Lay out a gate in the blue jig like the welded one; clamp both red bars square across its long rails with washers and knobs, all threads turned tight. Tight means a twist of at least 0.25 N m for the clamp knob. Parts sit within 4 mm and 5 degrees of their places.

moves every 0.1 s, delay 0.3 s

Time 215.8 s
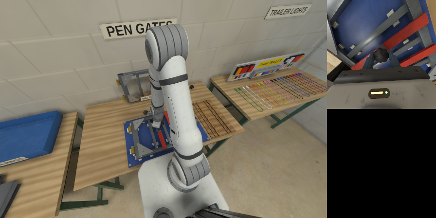C551 R492681348500600499546500589041e502533325

R500500501500562500500
R500500501500562500500
R500500501500563500500
R500500501500562500500
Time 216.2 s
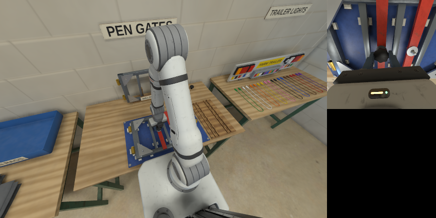C551 R492681348500600499598500520041e502533325

R500500501500562500500
R500500501500562500500
R500500501500563500500
R500500500500563500500
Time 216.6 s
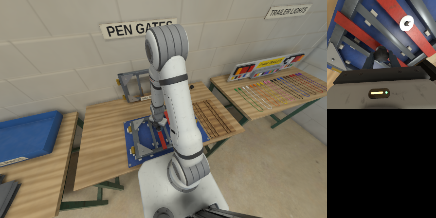C551 R492681348500600499584499445041e502533325

R500500500500562500500
R500500500500562500500
R500500500500562500500
R500500500500558500500
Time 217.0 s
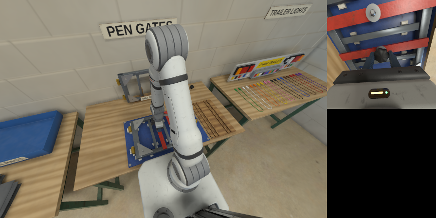C551 R492681348500600499498499400041e502533325

R500500500500538500500
hold
R500500500500503500500
hold
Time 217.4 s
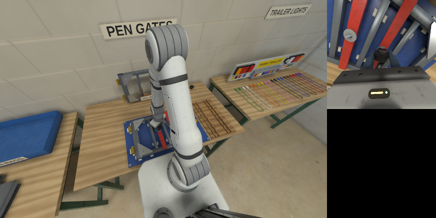C551 R492681348500600499425500434041e502533325

hold
R500500500500500500510
hold
hold
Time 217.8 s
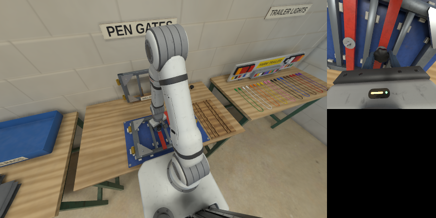C551 R492681348500600499421500439041e502533325

hold
R500500500500496500500
R500500500500475500500
R500500500500453500500
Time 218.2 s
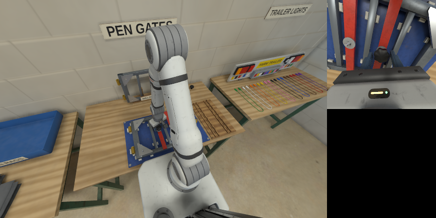C551 R492681348500600499421500439051e502533325

R500499500500440500500
R500499500500438500500
R500500500500438500500
R500500500500438500500
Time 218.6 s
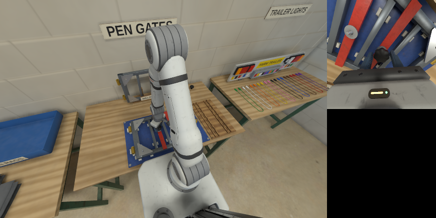C551 R492681348500600499466499406051e502533325

R500500500500438500500
R500500499500438500500
R500500499500438500500
R500500500500437500500
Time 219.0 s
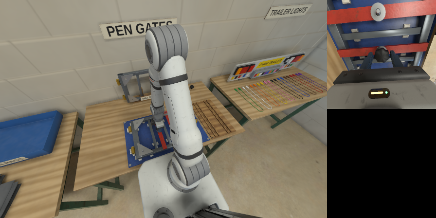C551 R492681348500600499551499414051e502533325

R500499500500437500500
R500500500500438500500
R500500500500438500500
R500500500500438500500
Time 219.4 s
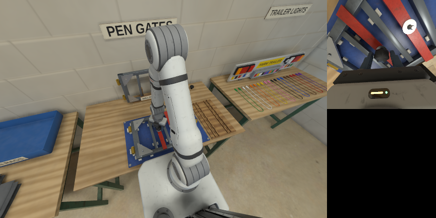C551 R492681348500600499599500486051e502533325

R501499500500438500500
R501500500500438500500
R500500500500438500500
R500500500500437500500
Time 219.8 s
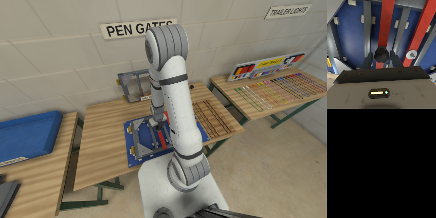C551 R492681348500600499581501559051e502533325

R500500500501437500500
R500500500501438500500
R500500500500438500500
R500499500500438500500
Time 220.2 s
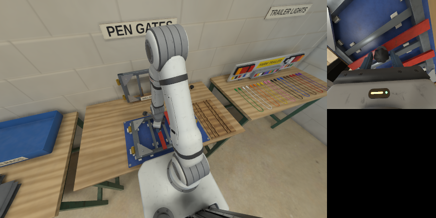C551 R492681348500600499493501600051e503533325

R500499500500438500500
R500500500500438500500
R500500500500438500500
R500500500500442500460
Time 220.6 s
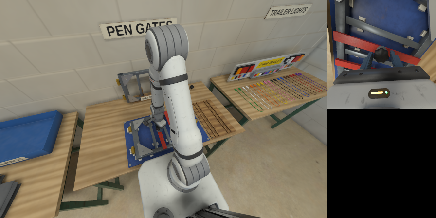C551 R492681348500600499418500558051e502533325

R500500500501462500460
R500500500500485500460
R500500500500498500460
R500500500500504500490
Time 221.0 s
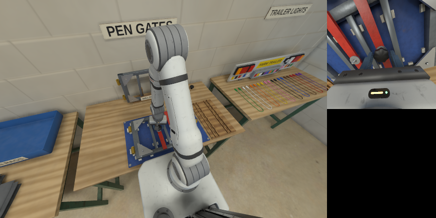C551 R492681348500600499401500485042e502533325

R500500500500525500490
R500500500500548500490
R500500500500560500500
R500500500500562500500
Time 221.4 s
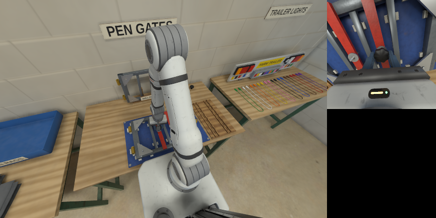C551 R492681348500600499401500488040e502533325

R500500500500562500500
R500500500500562500500
R499500500500562500500
R499500500500562500500
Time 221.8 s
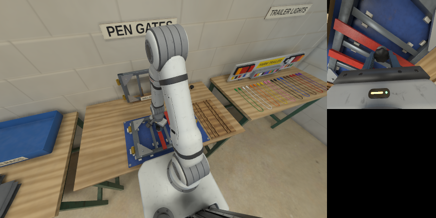C551 R492681348500600499433501574040e502533325

R499500500500562500500
R499500500500563500500
R499500500500563500500
R499500500500562500500
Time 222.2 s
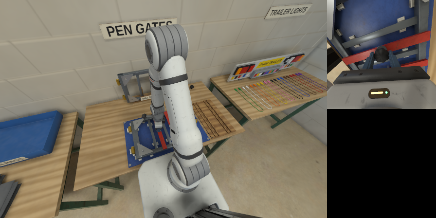C551 R492682348500600499515501599040e502533325

R499500500500562500500
R499500501500562500500
R499500501500562500500
R500500501500563500500
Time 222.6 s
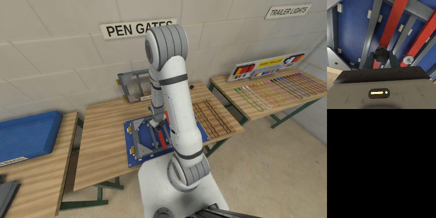C551 R492682348500600499586500551040e502533325

R500500501500563500500
R500500501500562500500
R500500501500562500500
R500500501500562500500
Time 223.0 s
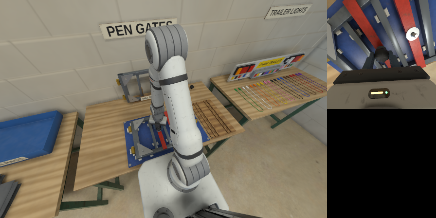C551 R492682348500600499593500465040e502533326

R500500501500563500500
R500500501500563500500
R500500500500562500500
R500500500500562500500
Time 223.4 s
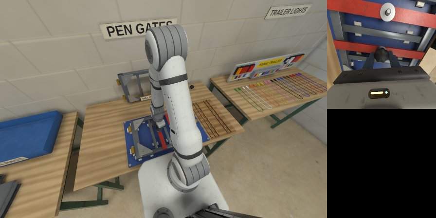C551 R492682348500600499531499405040e502533326

R500500500500562500500
R500500500500558500500
R500500500500538500500
hold
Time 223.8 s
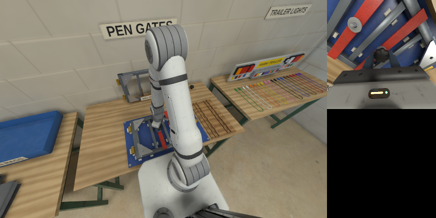C551 R492682348500600499446500416040e502533326

R500500500500503500500
hold
hold
R500500500500500500511
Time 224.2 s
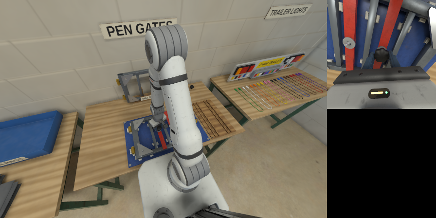C551 R492682348500600499421500438040e502533326

hold
hold
hold
R500500500500496500500
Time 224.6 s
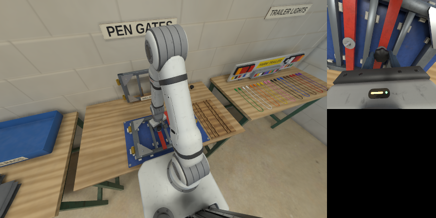C551 R492682348500600499421500439049e502533326

R500500500500476500500
R500500500500454500500
R500499500500443500500
R500499500500441500500
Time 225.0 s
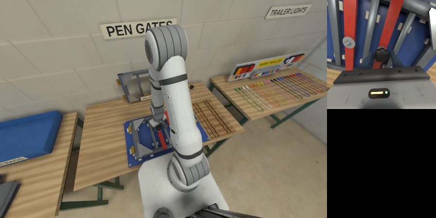C551 R492682348500600499430500429051e502533326

R500500500500440500500
R500500499500440500500
R500500499500440500500
R500500500500440500500
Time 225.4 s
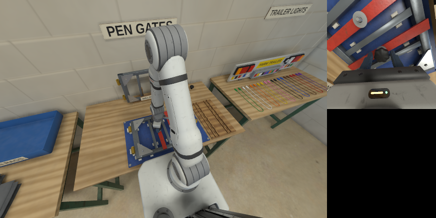C551 R492682348500600499505499400051e502533326

R500500500500440500500
R500500500500440500500
R500499500500440500500
R500499500500440500500
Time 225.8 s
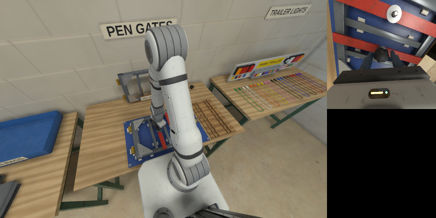C551 R492682348500600500579500439051e502533326

R500500500500440500500
R501500500500440500500
R501500500500440500500
R500500500500440500500
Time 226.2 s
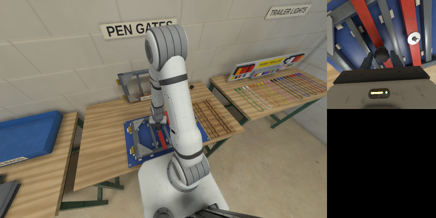C551 R492682348500600499600500509051e502533325

R500500500500440499500
R500500500500444499460
R500500500500464500460
R500500500500486500460
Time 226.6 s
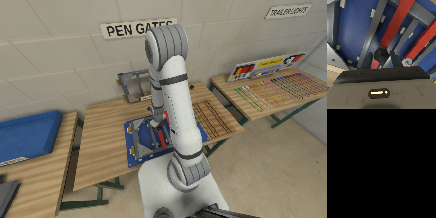C551 R492682348500600499549501587051e502533326

R500500500500498500460
R500500500500504500500
R500500500500523500500
R500500500500543500500
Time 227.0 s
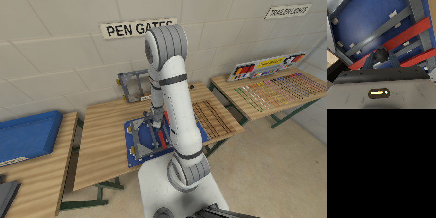C551 R492682348500600499519501598041e502533326

R500500500500555500500
R500500500500557500500
R500500500500557500500
R500500500500557500500
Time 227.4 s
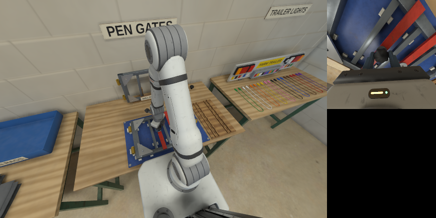C551 R492682348500600499564500577040e502533326

R500500500500557500500
R500500500500557500500
R500500500500557500500
R500500500500557500500
